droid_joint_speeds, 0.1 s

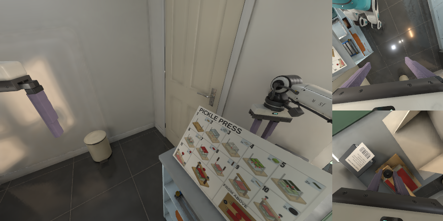R joints 89 47 -79 61 -96 99 -154, 570 -403 144, 0 0 -100, 21 98 0, 39. L joints 147 66 -115 105 -61 111 -124, 361 356 331, 0 0 -100, -29 96 0, 128. Torso joints 393. Base. Camera 160 3 527, 86 3 -51, 3 -100 0

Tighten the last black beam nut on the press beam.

[0.00, 0.00, 0.00, 0.00, 0.00, 0.00, 0.00, 0.78, 0.00, 0.00, 0.00, 0.00, 0.00, 0.00, 0.00, 0.00, 0.000, 0.000, 0.000, 0.00]
